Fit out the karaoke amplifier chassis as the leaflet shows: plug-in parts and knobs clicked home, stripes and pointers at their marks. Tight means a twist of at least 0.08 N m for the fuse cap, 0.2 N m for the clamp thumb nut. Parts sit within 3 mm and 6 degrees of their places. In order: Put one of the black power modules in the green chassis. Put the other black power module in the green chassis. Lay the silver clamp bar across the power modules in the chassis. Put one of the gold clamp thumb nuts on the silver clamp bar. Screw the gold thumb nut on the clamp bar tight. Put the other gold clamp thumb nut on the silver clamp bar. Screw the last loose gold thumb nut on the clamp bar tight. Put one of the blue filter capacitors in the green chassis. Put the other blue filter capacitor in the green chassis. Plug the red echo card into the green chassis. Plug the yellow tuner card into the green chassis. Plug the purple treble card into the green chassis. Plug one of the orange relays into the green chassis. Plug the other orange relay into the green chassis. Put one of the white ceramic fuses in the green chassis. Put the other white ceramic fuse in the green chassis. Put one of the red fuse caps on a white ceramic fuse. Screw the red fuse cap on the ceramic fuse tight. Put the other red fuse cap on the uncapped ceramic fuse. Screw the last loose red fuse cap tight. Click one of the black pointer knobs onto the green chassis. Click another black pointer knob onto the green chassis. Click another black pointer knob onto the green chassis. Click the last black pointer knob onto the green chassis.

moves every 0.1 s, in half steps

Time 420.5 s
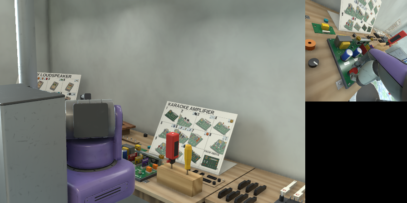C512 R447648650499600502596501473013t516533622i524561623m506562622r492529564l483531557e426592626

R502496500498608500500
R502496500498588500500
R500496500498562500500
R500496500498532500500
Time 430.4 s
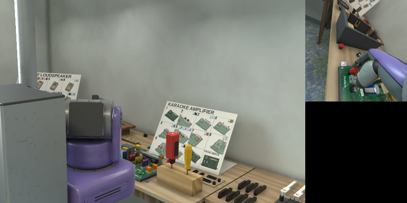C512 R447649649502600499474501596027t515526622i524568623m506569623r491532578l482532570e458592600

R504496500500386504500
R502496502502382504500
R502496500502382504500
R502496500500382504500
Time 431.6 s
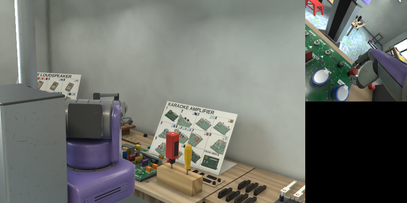C512 R448649650499600500442500419027t515526622i524568623m506569623r491532578l482532570e461594649

hold
hold
Rt500502500i500501500m500499500
Rt500505500i500498500m500495500
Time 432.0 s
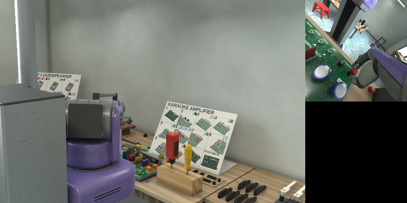C512 R448649650500600500446499416026t515527622i524568623m506568623r491532578l482532570e460594650

R502498498500502500500t500506500
Rt500505500i500497500m500495500
Rt500500499i500497501m500495500
R500498498500502500500t500499500m500495500
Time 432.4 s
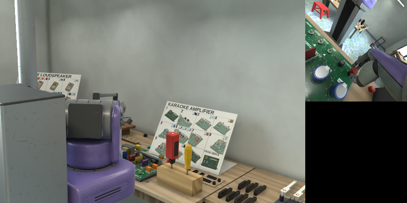C512 R448649650500600499445499417019t515530622i524565623m507563624r491532578l482532570e460594650

R500498498500506500500i500496500m500499500
R500498498500514500500i500494499
R500498498500536500500i500494499
R500498498502562500500i500495499
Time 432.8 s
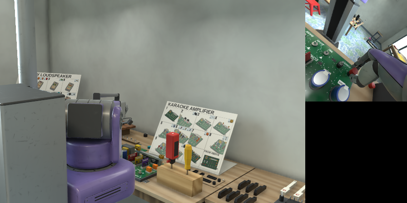C512 R448649650500600499431499427017t515529622i524560622m507563624r491532578l482532570e462594649

R502498498502586500500t501508498i499497500m499495498r500499499
R502498498502606500500t501516495i498494499m499491497r500499496l501499497
R500498498500614500500t502522491i498491497m499487494
R500498498500618500500t502520492i498489497m500488495r500499496l502499496
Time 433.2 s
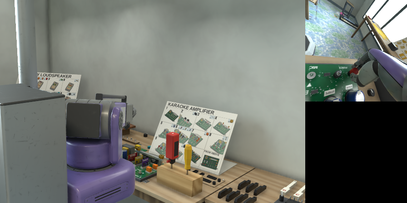C512 R448649650500600499400500491012t515533622i524559622m506561623r491531575l482531567e472594634

R500496498502616500500r500499496l502500496
R500496498504616500500r500499496l502500496
R500498498504618500500r500499496l501499496
R502498498502616500500i498491497r500499496l501499496
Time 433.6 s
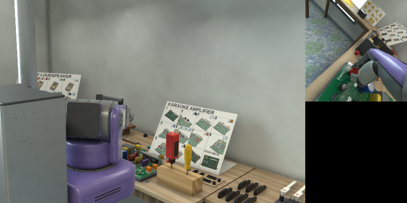C512 R447649650500600499419501558012t515533622i524559622m507561623r492530572l484531563e470593612

R502496498502612500500
R502496498502608498500r500499496l500500497
R500498498502604498500
R500498498502598498500i497489497r500499496l500500498
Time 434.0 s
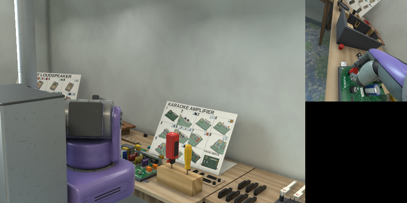C512 R447649650499600499490501599012t515533622i524559622m507561623r492529568l483530558e457592599

R500498498500598498500r500500496l500501498
R500496498500602496500
R502496498500606496500
R502496498500612496500r500500497
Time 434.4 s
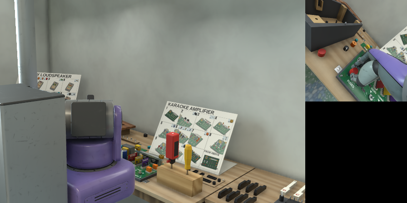C512 R447649650499600500549501587012t515533622i524559622m507561623r492529565l483531556e441592600

R502496498500616496500
R502496498500618496500
R502496496500616498500t505518493i498491497
R502496496498616500500i498492498
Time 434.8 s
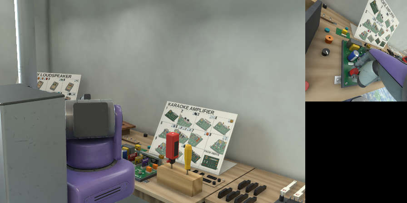C512 R447649650500600501597500525012t510533621i524557622m507562623r492528564l483531556e428593615

R502496494498616500500t510519492m498487494
R502496494498618500500t512520492
R500496496498606500500t513520492i497492497
R500496498496574500500t514520493m500490496
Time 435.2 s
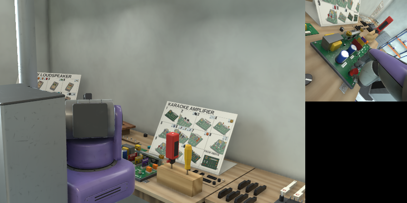C512 R448649650501600501583500444010t507533621i524556621m505561623r492528564l483531556e427594636

R500498496500484500500
Rt518520493i498492498m500488495
hold
Ri498488497m499491496
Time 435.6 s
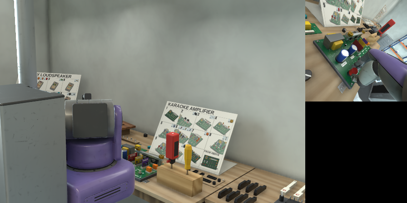C512 R448649650501600501590500456012t511533622i524559622m506559623r492528564l483531556e426594634

hold
Rt510516494i498491497m499493497r500500499
R500498502500502502500t504506498i499497499m500498499
R500496502t500499500i500501500m501500500r499500500
R500496502498500502500m501501500r499500500
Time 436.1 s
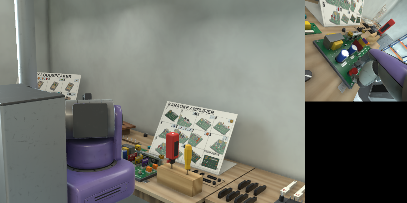C512 R448649650500600501589500455013t510532622i525559622m506560623r492528564l483531556e426594634

Rt501499500i500501500r500500499
R500496500i500501500m500501499r500500499
R500492500t501497500i500503501m500502500r501500500l500500501
R496476502502490500500t502495500i500508501m500506500r500500503l500499504
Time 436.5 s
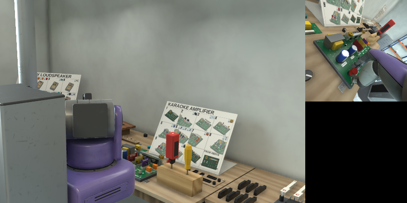C512 R448648650500600500589500455018t511530622i525562623m506563623r492528564l483531556e427593635

R490464504504478500500t503493500i499510500m500510499r500501506l500499507
R474464511508460498500t503496500i499507500m500510499l500500506
R457476520510444498500m500504499r499502508l500501509
R447486526510432498500i500500499m500499500
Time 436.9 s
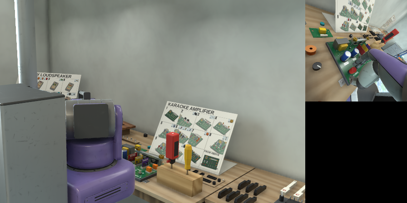C512 R443643653500600504598501479034t514524622i524571623m507574622r492529572l482531563e421588629

R443492528512430498500t501500500r499502506l500501505
R443496528514430501500
R445500528514428503500l500501502
R447500528512430504500l500501502
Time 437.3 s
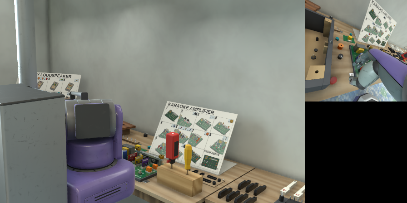C512 R431642659497599511596500527032t515524622i524571623m507571622r491531578l482532568e415588619

R449500526510436506500l500501502
R463510519508452504500
R480520511506472504500
R492518504504486502500
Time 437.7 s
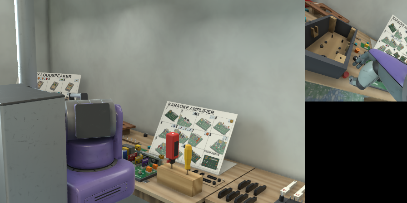C512 R423644664490599513581501558032t515524622i524571623m507571622r491532578l482532570e416590614

R500510500
R502504498
hold
hold
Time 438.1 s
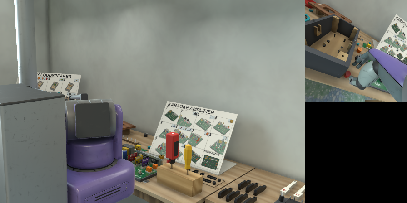C512 R423646664489598514580500560032t515524622i524571623m507571622r491532578l482532570e416591614

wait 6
R502500500
hold
hold
hold
R498512506
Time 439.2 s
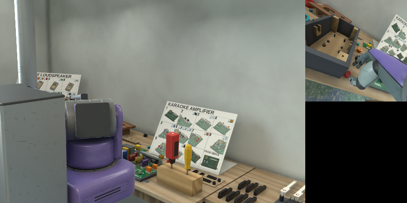C512 R423646664489598514580500560032t515524622i524571623m507571622r491532578l482532570e416592614

R496528512
R496534510
R498530504
R500526500
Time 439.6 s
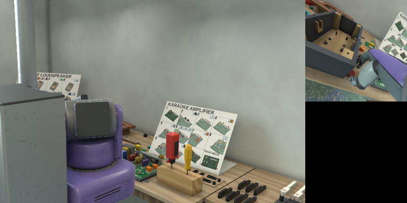C512 R422652666489599514580500560032t515524622i524571623m507571622r491532578l482532570e415597616

R500524500
R502522500
R502516498
R502508498
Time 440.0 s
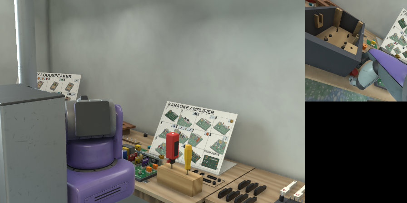C512 R422657666489598514580500560032t515524622i524571623m507571622r491532578l482532570e415601617

hold
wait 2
Rt500503500i500498500m500498500
Rt500505500i500496500m500496500
hold
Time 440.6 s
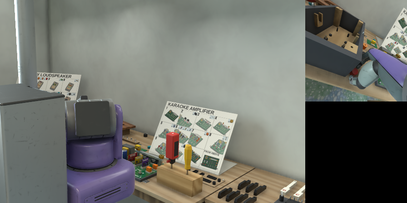C512 R422657666489598514580500560030t515525622i524570623m507570622r491532578l482532570e415601617

Rt500504500i500496500m500496500
Rt500504500i500496500m500496500
Rt500504500i500496500m500496500
Rt500504500i500496500m500496501
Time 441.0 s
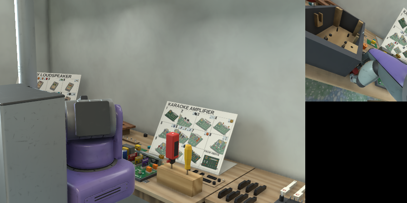C512 R422657666489598514580500560018t515531622i524564623m507565622r491532578l482532570e415601617

Rt500504500i500496499m500496500
Rt500499500i500496499m500501500
Rt500501499i499501500m500498499
Rt501508497i499499500m500495498r500499498l501500500
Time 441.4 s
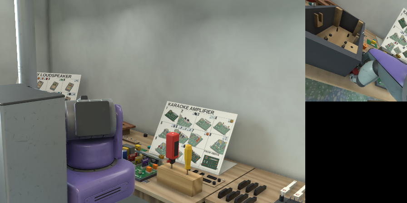C512 R422657666489598514580500560017t515531622i524561622m507564623r491532578l482532570e415601617

Rt501514496i499497500m499493498r500499496l501499496
R500496498t501513496i499495499l502499496
R500494498i499495499m499493498r500499496l502499496
R500486498500496500500t500510497m500492497r500499496l501500496
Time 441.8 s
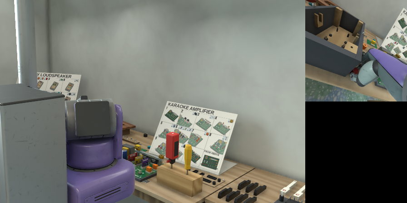C512 R422657666489598514580500560014t516534622i523562623m506563623r491531575l483531565e415601616

R500476496500486500500r500499496l501499496
R501464486500470500500r500499496l501499496
R497456468498450500500r500499496l501500496
R494454444498438500500t500512496r500499496l500500497
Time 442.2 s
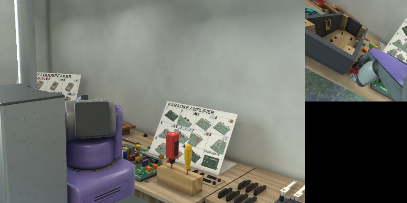C512 R421652664488599512571501571014t515533622i523561623m506563623r491530571l484530561e420595611

R491456422500430498500r500499496
R491464412500428498500t501513495i499495499m500492497r500500496l500500498
R491470412500428498500t501515494i499494498m500491496r500500496
R497476426498428500500t501516494r500500496
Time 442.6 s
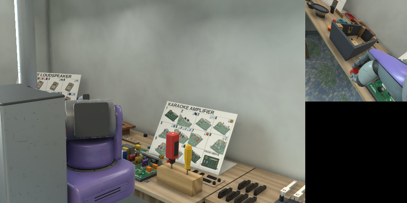C512 R419643647486599503524500597013t515534622i523561623m507563623r492529566l483531557e430588594

R506482440498428500500t501515494m499490496
R522486453498426500500r500500497
R539488463500426500500
R555490472500428500500
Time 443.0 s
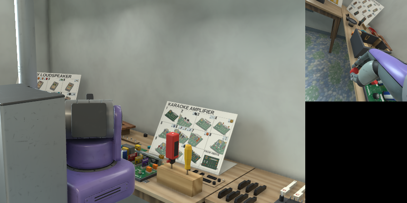C512 R423640637488599496474501597013t515534621i523561622m506563623r492528565l483531556e443585588

R569492480500428500500
R582494493500428500500
R594496507500426500500
R601498524500428498500
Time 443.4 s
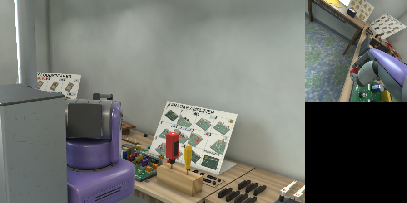C512 R436639634491599492436500577013t515534621i523561622m506563623r492528565l483531556e463585596

R601498538500432498500
R587506539500446500500
R555518528500466500500
R528524513498484500500
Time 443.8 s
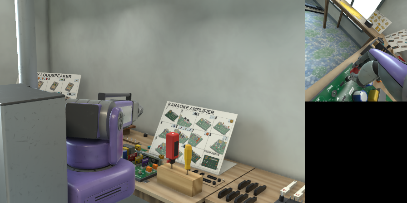C512 R455641641496599491409500542013t515534621i523561622m506563623r492528565l483531556e479587613

R510516502498494498500t500514495
R504508498t499509497i500497500m500492497
R500502498
Ri500496499
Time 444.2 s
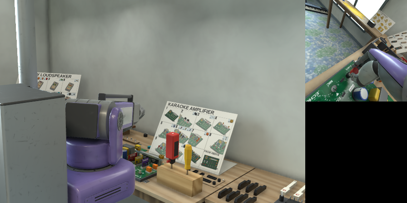C512 R456644642497599490408501540014t515534622i524561623m506563623r492528565l483531556e480589615

hold
hold
hold
hold
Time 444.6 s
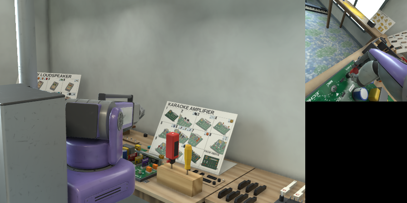C512 R456644642497599490408501540014t514533622i524561622m506563623r492528565l483531556e480589615

hold
R502500496502500500500
R504500494502500498500
R502502494
R500502496
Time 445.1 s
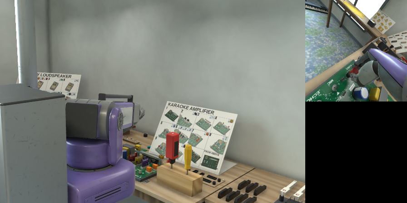C512 R456644641498600490408502540014t514533622i524561622m506563623r492528565l483531556e480589614

R500504498
R502506498
R502510498
R500512498
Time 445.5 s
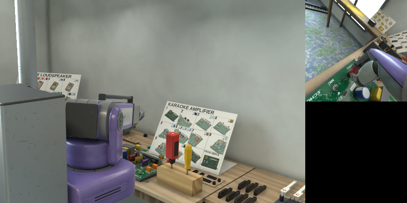C512 R456645641498600490408502540014t514533622i524561622m506563623r492528565l483531556e480590614

R500512498
R500512498
hold
hold
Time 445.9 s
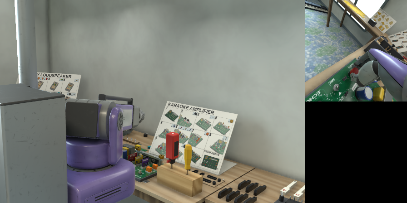C512 R456648641498600490408502540014t514533622i524560622m506563623r492528565l483531556e480593614

Rt501510497i499498500
hold
hold
R502500498500510500500t501512496i499497499m499491496
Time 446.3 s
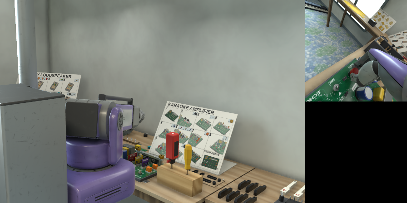C512 R456648641498600491408502540014t514533622i523561623m506563623r492528565l483531556e480593614

R502500498500522500500
R502500498500544498500i500496499
R500500498500564498500t501514495i500495499m500490496
R500500498500586500500t501515495i499494499
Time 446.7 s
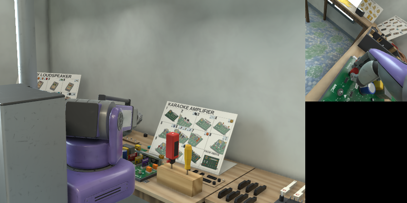C512 R456648641495599491427502569013t515533622i524560622m506562622r492528565l483531556e478592607

R500500498502600500500i499495499m500490496
R500500496502606498500
R500500496502608498500
R500500496502602498500
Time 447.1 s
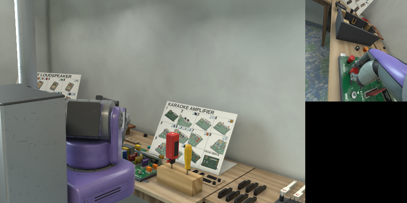C512 R456648641491600497492502600013t515534622i524560622m506563623r492528565l483531556e467592592

R498500498502598498500
R498500498500598498500
R498500498500600498500
R500500498500604498500
